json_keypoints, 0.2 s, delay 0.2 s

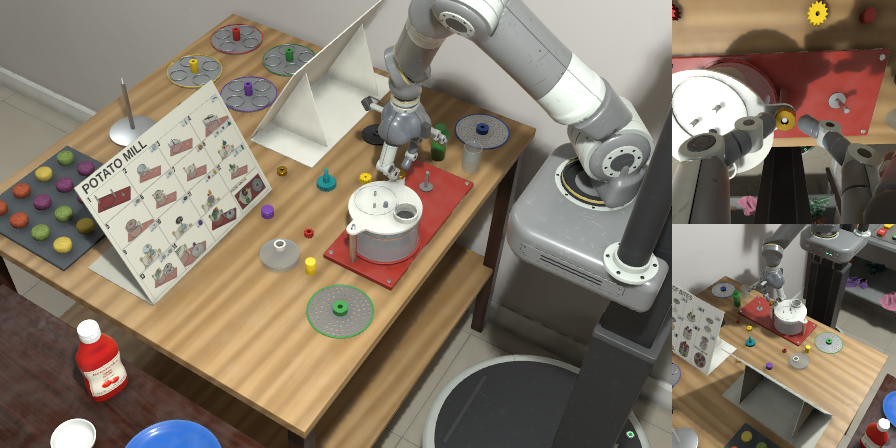R 478 -24 143, 0 0 -100, -9 -100 0, 24, tips 0 -21 174, 30 127 155, 0 26 178, -30 125 157. Camera -149 1188 1373, 38 -58 -72, -84 -55 0
{"arm": {"points": [477.5, -24.5, 262.9, 479.9, -2.7, 142.9, 476.1, -46.1, 142.9], "thumb": [0.0, -21.0, 174.3], "index": [30.3, 126.6, 155.0], "middle": [0.0, 25.8, 177.9], "ring": [-30.3, 124.7, 156.8]}}

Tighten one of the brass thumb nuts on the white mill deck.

{"arm": {"points": [478.3, -26.3, 257.8, 461.1, -1.8, 137.8, 495.8, -50.2, 137.8], "thumb": [0.0, -32.7, 176.0], "index": [30.3, 125.6, 156.0], "middle": [0.0, 29.1, 177.9], "ring": [-30.3, 124.9, 157.8]}}
